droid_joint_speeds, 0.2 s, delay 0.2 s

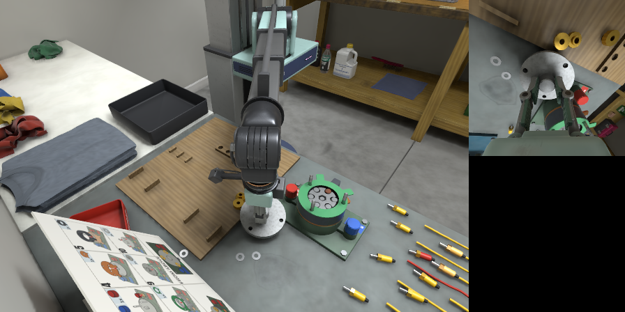R joints 55 95 206 206 1 -104 -85, 529 -679 61, -8 15 -99, -49 85 17, 29. Torso joints 546. Camera 762 -977 581, -53 51 -68, 73 68 -6

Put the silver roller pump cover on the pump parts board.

[0.19, 0.04, -0.070, -0.071, -0.02, 0.10, -0.20, 0.79, 0.000]
